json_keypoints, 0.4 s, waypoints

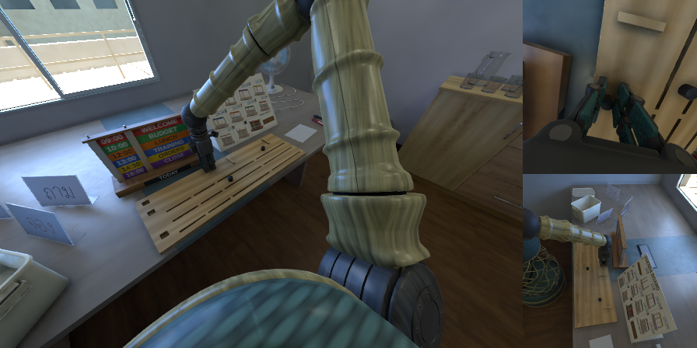R 723 -204 37, 0 0 -100, -100 -3 0, 20. Camera 117 -49 545, 58 -43 -69, -59 -81 0
{"arm": {"points": [723.2, -204.6, 157.5, 743.4, -203.8, 37.4, 702.9, -204.9, 37.5]}}

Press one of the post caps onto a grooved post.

{"arm": {"points": [726.9, -187.0, 213.6, 737.3, -186.5, 93.6, 716.4, -186.9, 93.6]}}
